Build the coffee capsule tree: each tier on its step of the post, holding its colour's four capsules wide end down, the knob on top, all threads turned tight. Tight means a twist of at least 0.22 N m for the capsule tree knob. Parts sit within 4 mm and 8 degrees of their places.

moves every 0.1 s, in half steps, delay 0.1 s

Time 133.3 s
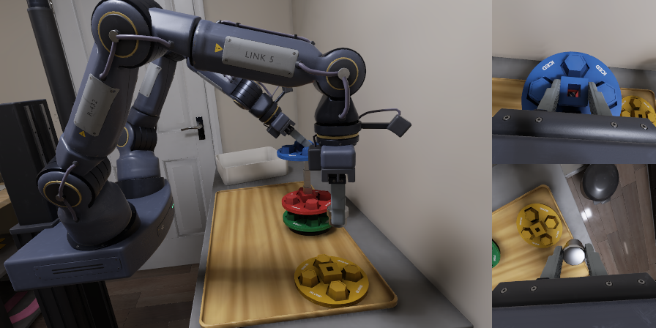C516 R538557364500600500473500404034e463475372 L545551464570571504506499400041e448465497

L498572501
L496566499
L496540501
L496516501
hold
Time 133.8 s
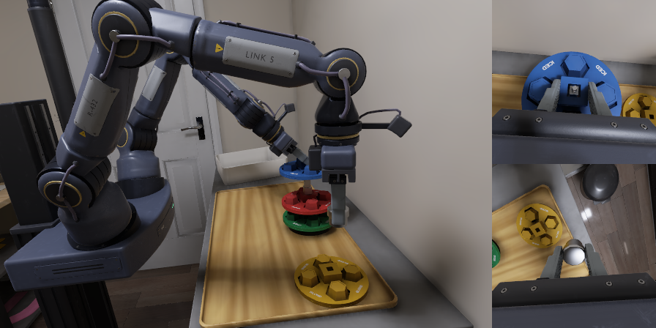C516 R538557364500600500473500404034e463475372 L545564464570571504506499400041e453469490

hold
hold
L497526503
L497554503
L496556501
L496538501
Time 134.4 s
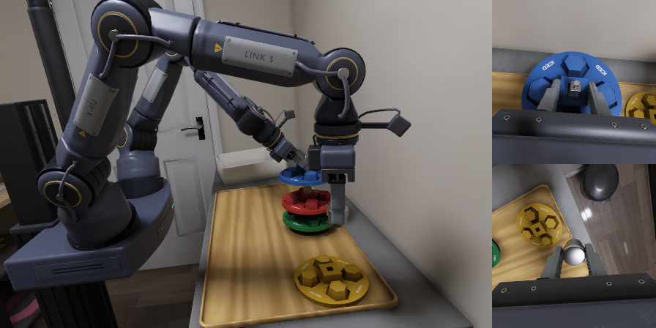C516 R538557364500600500473500404034e463475372 L545572464570571504506499400041e457472486

L496522501
L496512501
hold
hold
hold
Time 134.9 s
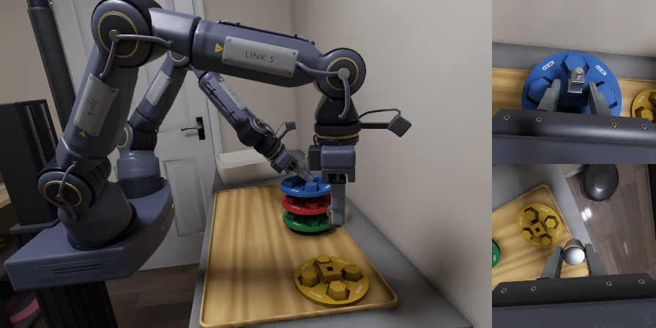C516 R538557364500600500473500404034e463475372 L545577464570571504506499400041e460474485

L499500503500500500510
L499500503500500500503
L488490502
L470472500
L453458487
L444458467
L453476440
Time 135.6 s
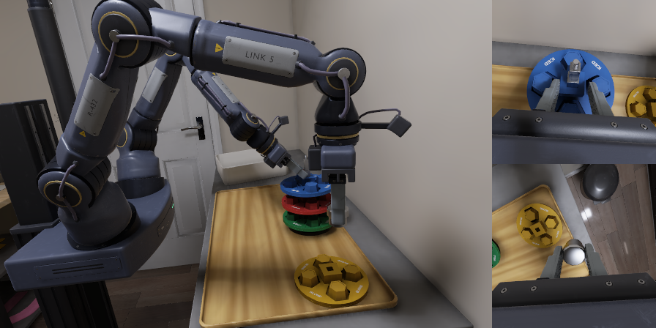C516 R537557364500600500473500404034e463475372 L537570461570571503506499400044e452468486

L475506420
L494530407
L501542404
L505546409
L509548412499500498500
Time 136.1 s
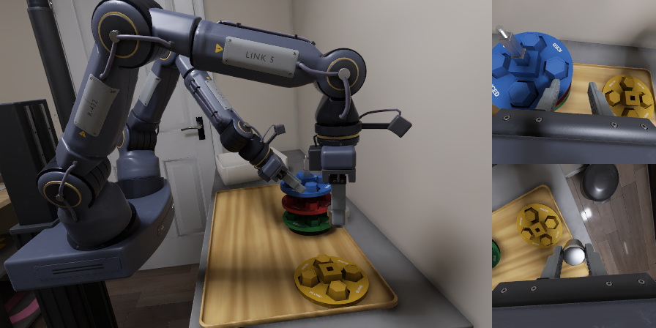C516 R538557364500600500473500404034e463475372 L535577437570571504506500400044e456476470

L513552412
L515552418
L516556415
L518556419
L518558419
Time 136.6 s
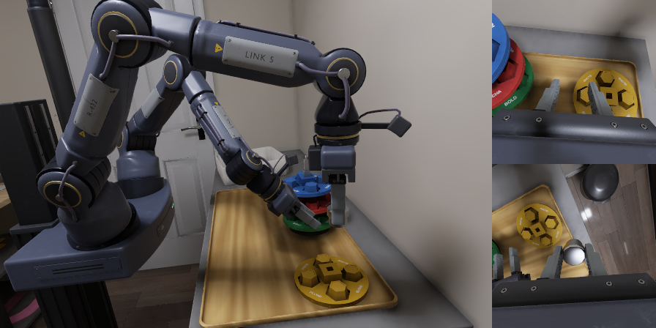C516 R538557364500600500473500404034e463475372 L540592414570571504506500400044e463494454

L518558419
L517550428
L513538447
L507522468
L502508489
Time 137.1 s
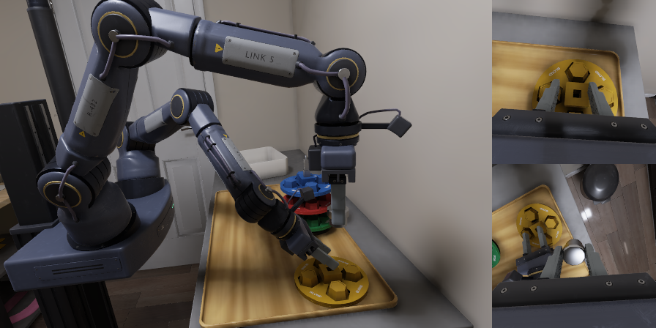C516 R538557364500600500473500404034e463475372 L544605397570571504506500400044e466514444

hold
hold
L498512501
L498526501
L499528503
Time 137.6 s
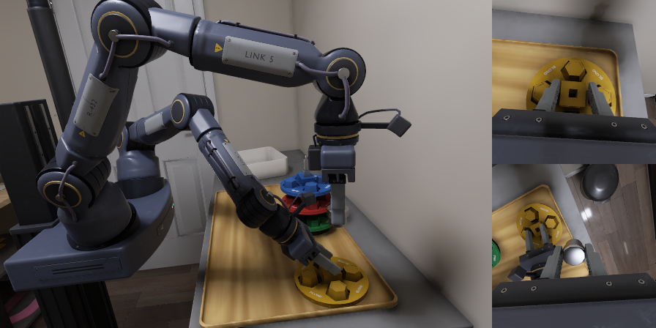C516 R538557364500600500473500404034e463475372 L544608397571571504506500400044e466516443

L499518503
L497510503
hold
L498498501
hold
L498498501500500500490
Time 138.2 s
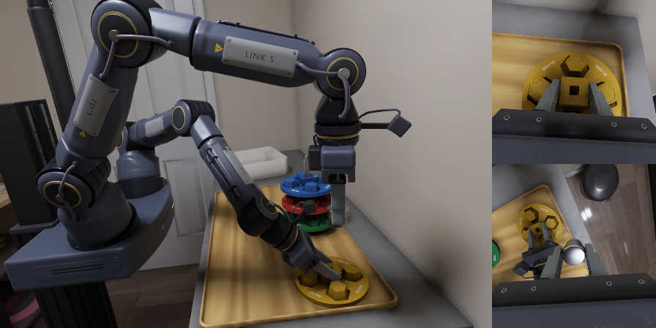C516 R538557364500600500473500404034e463475372 L544611397571571504506500400044e466518442

hold
hold
hold
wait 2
L499492503
L499470503500500500490
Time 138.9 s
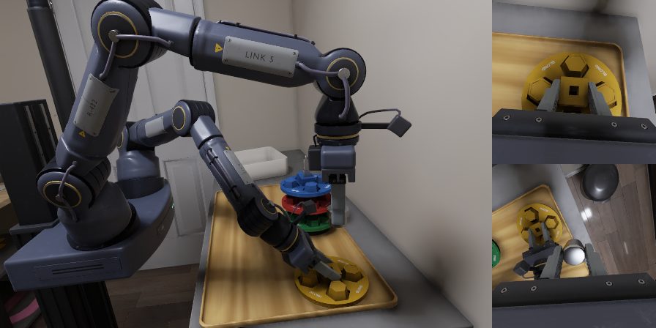C516 R538557364500600500473500404034e463475372 L544611397571571504506500400042e466519442

L498442505
L495416517
L495402534
L495400551
L495408562
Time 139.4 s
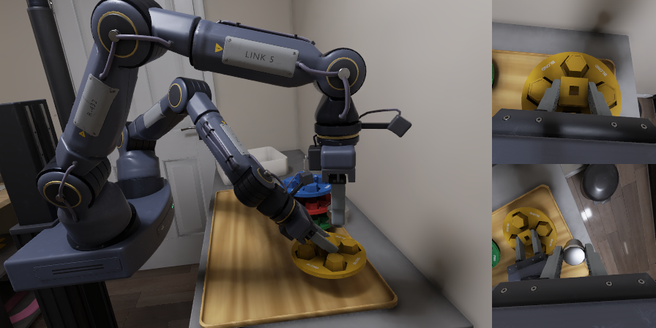C516 R538557364500600500473500404034e463475372 L544590403570571504505500400041e464500450

L494408566
L494410566
L493408564
L493408564
L493410564
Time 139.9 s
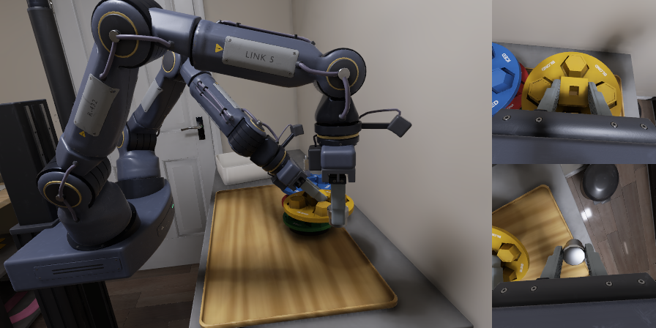C516 R538557364500600500473500404034e463475372 L542566420570571504506500400041e459480467

L494410566
L493416570
L496424578
L501444591
L504468599
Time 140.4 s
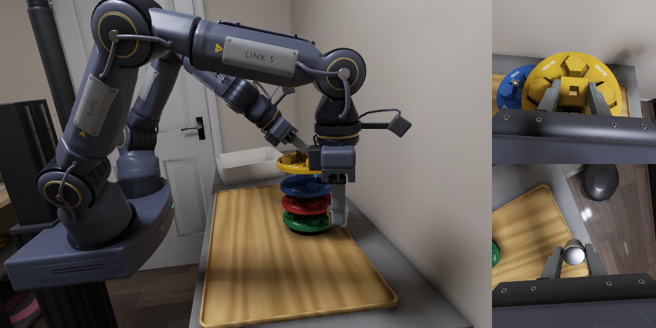C516 R538557364500600500473500404034e463475372 L542546440570571504506500400041e451467486

L506492606
L509510601
L507516585
L504514558
L500506530
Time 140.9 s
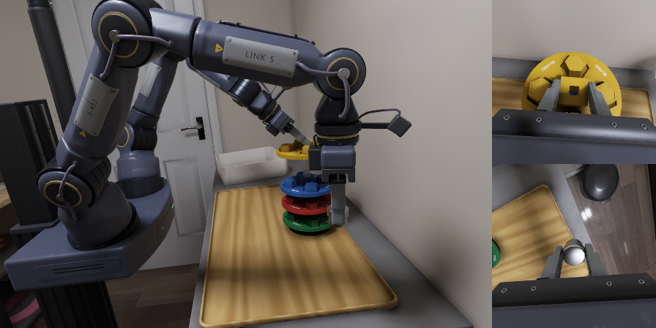C516 R538557364500600500473500404034e463475372 L544548463570571504506500400041e448465499

hold
L497498499
hold
hold
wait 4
L503504501
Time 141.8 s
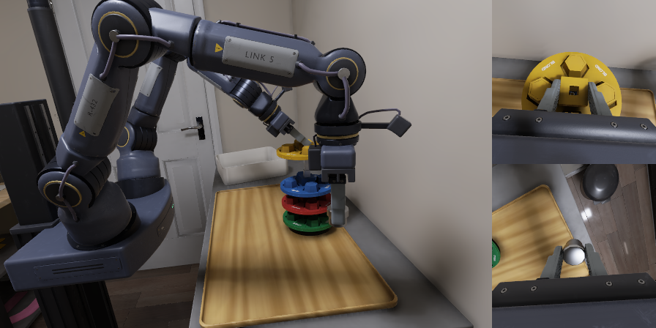C516 R538557364500600500473500404034e463475372 L544549464570571504506500400041e448465499

L505510502
L503522503
L501530502499500498500
L498526501
L496514499
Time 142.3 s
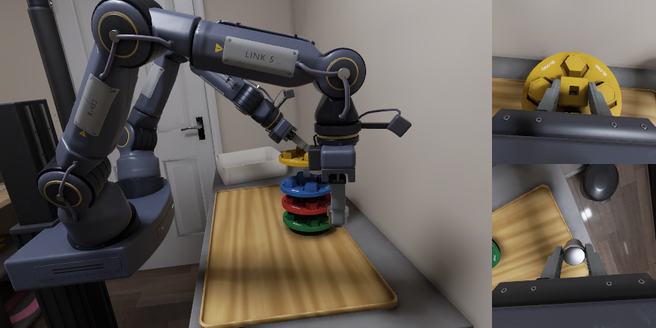C516 R538557364500600500473500404034e463475372 L546554464571570504506500400042e451466497

L494510502
hold
hold
hold
L496502501
L496494501
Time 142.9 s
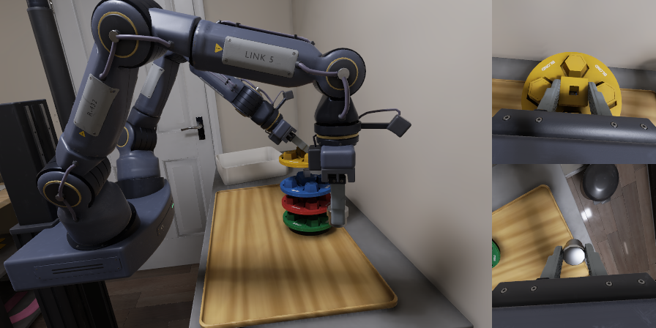C516 R538557364500600500473500404034e463475372 L546554464571570504506500400041e451466496

L496492501
hold
hold
hold
L496502501
L496508501
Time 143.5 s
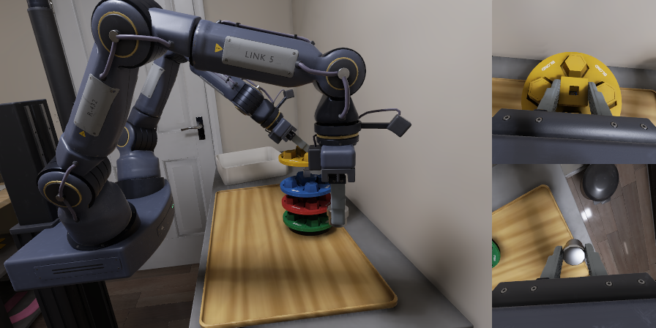C516 R538557364500600500473500404034e463475372 L546554464571571504506500400041e450466497

L496508501
L496506501
hold
hold
hold
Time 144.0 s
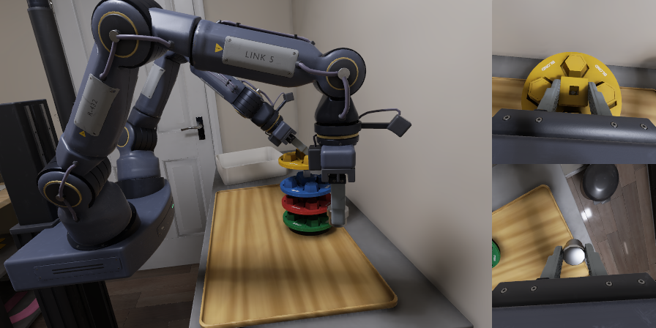C516 R538557364500600500473500404034e463475372 L545556464571571504506500400041e451467496

L496516501
L496532501
L498534501
L498524501
L496512501
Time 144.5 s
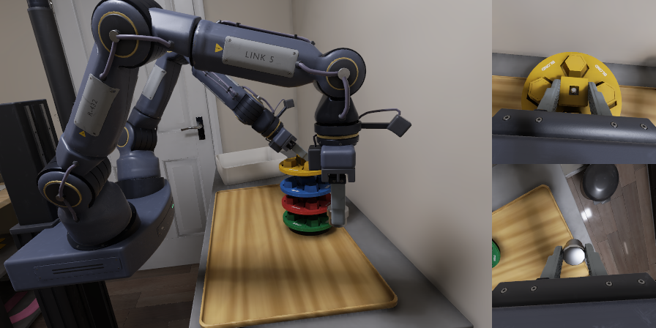C516 R538557364500600500473500404034e463475372 L545562464571571504506500400041e454469493

hold
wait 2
L496500501500500500510
L496500501500500500503
R498496507500496500500 L492494501
R498496518500486500500 L481484500
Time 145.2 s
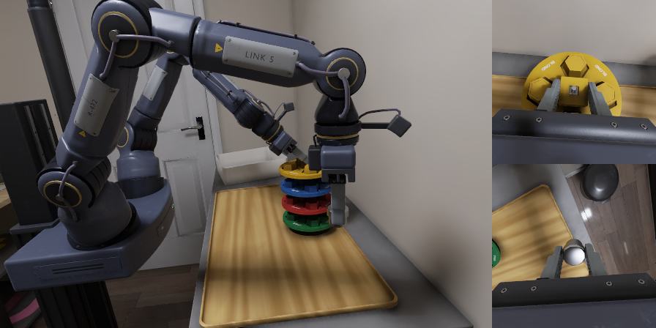C516 R538557364500600500473500404034e463475372 L545563464571570504506500400049e453469493

R498494530500476500500 L467470501
R498494541499468498500 L456458501
R498492547499464498500 L449458506499494503500
R498492547500462500500 L443468512499484504500
R500494547500462500500 L437480521500478506500
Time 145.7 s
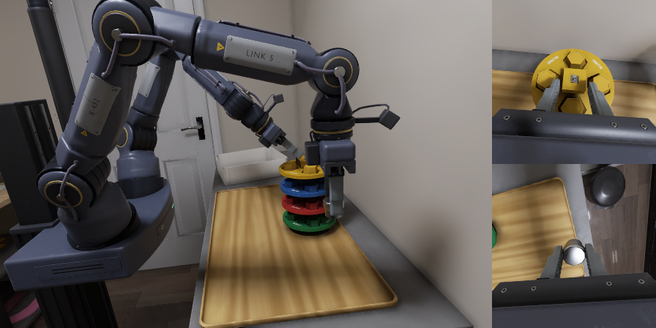C516 R538556373500600500499500400034e463474374 L535554465570571506509499400044e443462497

R499494545500464500500 L437490527499478509500
R497494546500464500500 L437496531498478507500
R497494546500464500500 L435498532498478507500
R498494547500462500500 L434500530498478507500
R499494545500462500500 L435500532498478507500
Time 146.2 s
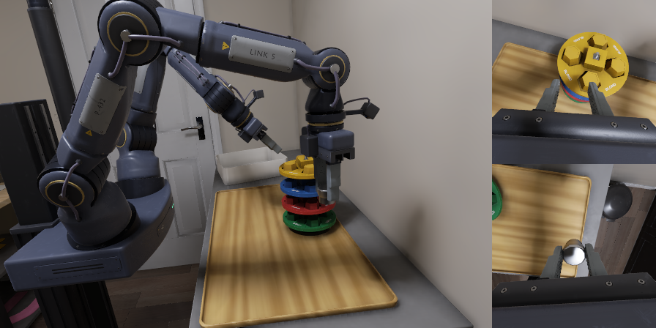C516 R538556384500600500530500405034e463474376 L520552471564575517527499404044e436459500

R499494545500464500500 L437502531498480507500
R498494547500462500500 L434504530498478507500
R497492546500462500500 L436508529498478507500
R499494545500462500500 L434510530496478508500
R499494545502464499500 L444510527496480508500
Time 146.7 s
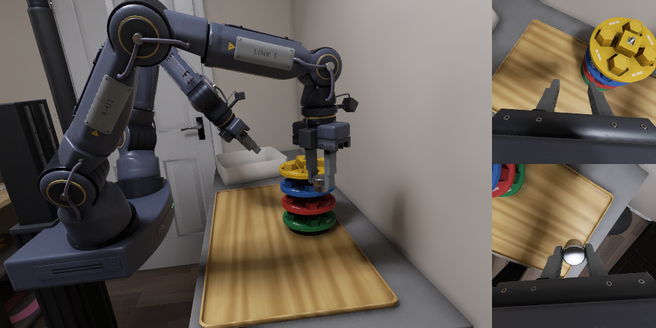C516 R538554396500600500561500421034e465474379 L503554479555579528545500411044e428456504

R499494545502464499500 L456510520498484505500
R499494545500464500500 L472506512
R499494545500462500500 L486502507501496502500
R500492547500462500500 L494500502
R499494545500462500500
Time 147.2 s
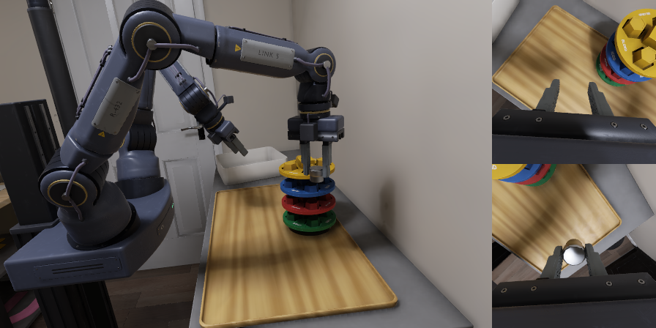C516 R538553408500600500584500446034e467475383 L493556484548582532555500417044e425455507

R499494543499464498500
R497494544499464498500
R497494546500464500500
R499494545500462500500
R499494545502462499500
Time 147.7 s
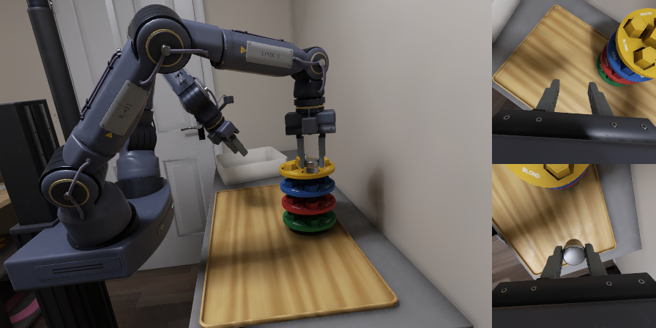C516 R539552422500600500598500482034e470478388 L493556483548582532556500417044e425455506

R497494546502462499500
R499494543500464500500
R499494543500464500500
R499496545500464500500
R499496545500464500500
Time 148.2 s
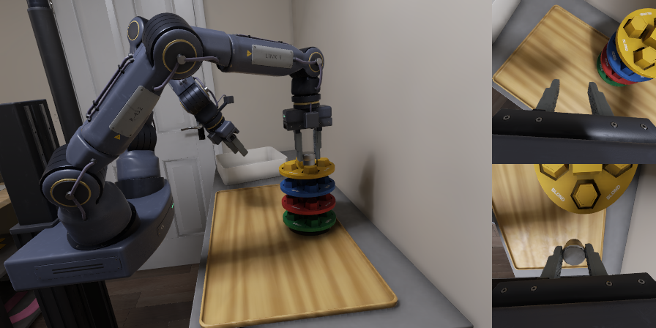C516 R539551433500600500599500514034e472480392 L493556483548582532556500417044e425455506

R499498545500462500500
R499496543500462500500
R499496543502464499500
R497496546502464499500
R499498545499464498500
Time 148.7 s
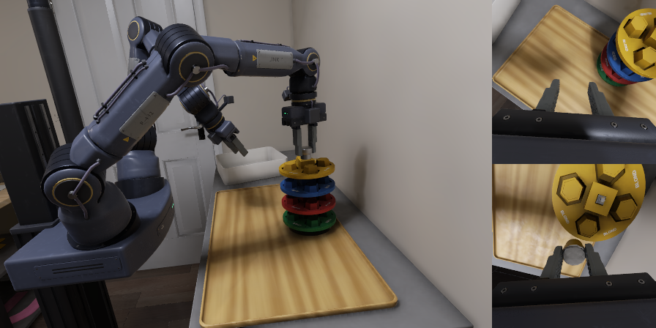C516 R539551446500600500587500550034e476485401 L493556483548582532556500417044e425455506

R499498543499464498500
R499498543500462500500
R499498543500462500500
R499498545500462500500
R499498543500464500500
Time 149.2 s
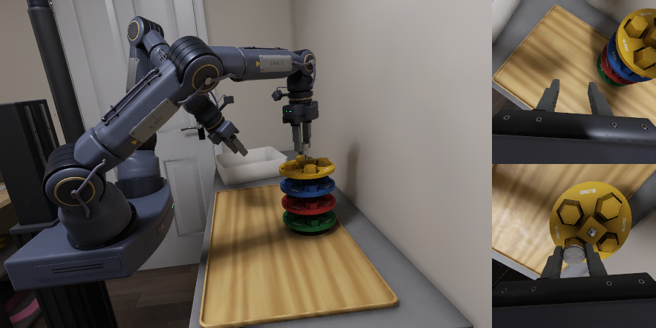C516 R539551457500600500567500575034e478489408 L493556483548582532556500417044e425455506

R497498539502468499500
R498498530502474499500
R498498518500484500500
hold
R498498501
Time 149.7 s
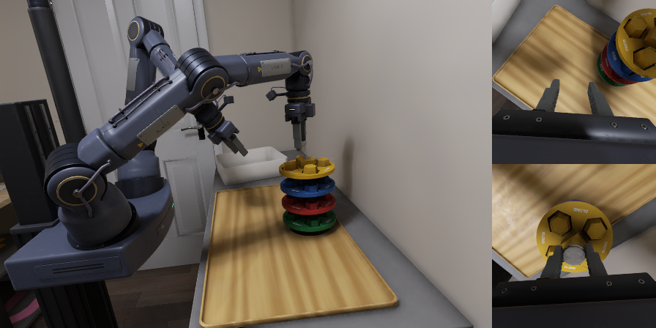C516 R539550466500600500545500589034e480494416 L493556484548582532556500417044e425455506

hold
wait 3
R497498497
hold
R497498497
hold
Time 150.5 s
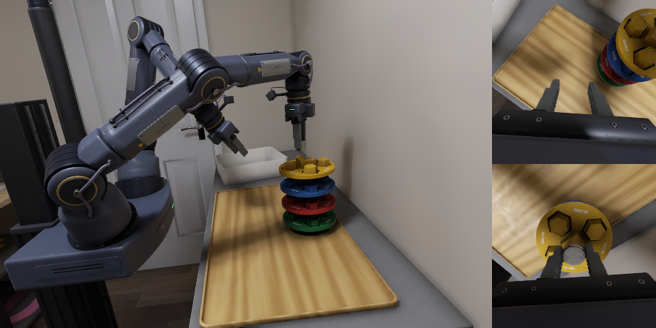C516 R539550466500600500545500589034e480493415 L493556484548582532556500417044e425455506

hold
R512504491500498500500
R524510485
R519512487
R504510494501500497500
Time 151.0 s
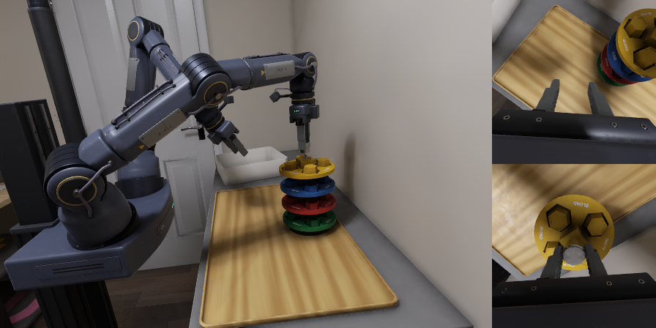C516 R543552464499600500544500590034e481497416 L493556484548582532556500417044e425455506

R497508499
R497508499
R497512499
R497514499
R497510499
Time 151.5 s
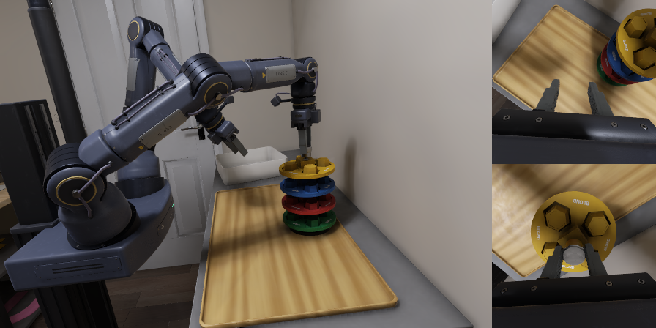C516 R543556464500600500544499590034e481496415 L493556484548582532556500417044e425455506

hold
hold
R499498498500500500500
hold
hold
R499500498
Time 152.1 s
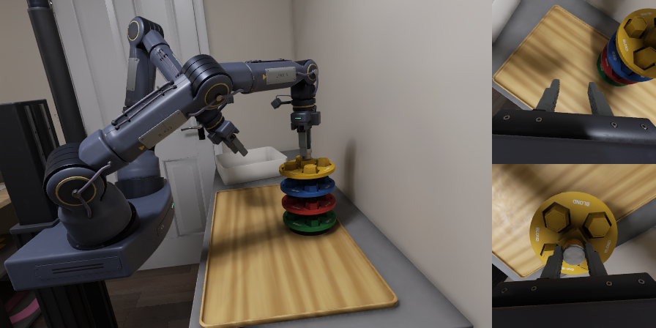C516 R543557464500600500544500590034e482497415 L493556484548582532556500417044e425455506

R499502498500508500500
R499502498500546500500
R499502498500586500500
R499502496500608500500
R499502496500610500500
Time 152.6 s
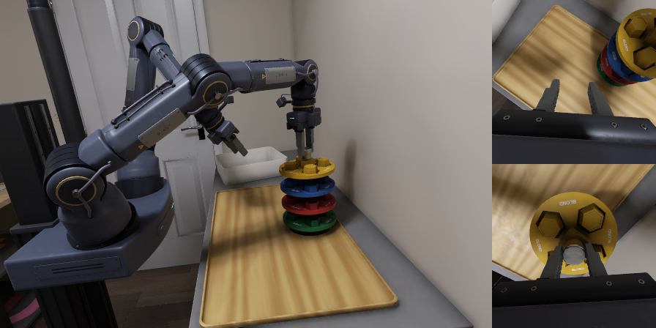C516 R543557464500600501577500564034e481496416 L493556484548582532556500417044e425455506

R499502496498612501500e500502506
R497502497498612501500
R497502497500612500500
R497502497498612501500
R497502497498612501500
